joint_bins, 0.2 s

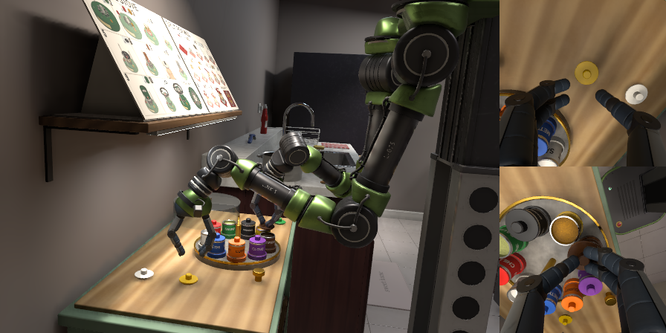R joints -41 -2 123 -33 -95 -133, 406 -22 114, 0 -1 -100, -96 29 0, 5, tips 0 -13 145, 12 10 146, -12 9 146. L joints -8 10 104 -22 -79 -156, 567 202 91, -2 8 -100, 94 34 1, 34, tips 0 26 145, 12 -25 147, -12 -25 146. Torso joints 651. Base. Camera 294 1088 477, 15 -97 -18, -99 -16 5

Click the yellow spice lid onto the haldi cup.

125 129 126 127 128 131 0 128 128 128 128 128 128 128 128 128 131 128 127 130 131 124 68 128 128 128 128 128 128 128 128 128 128 128 128 128
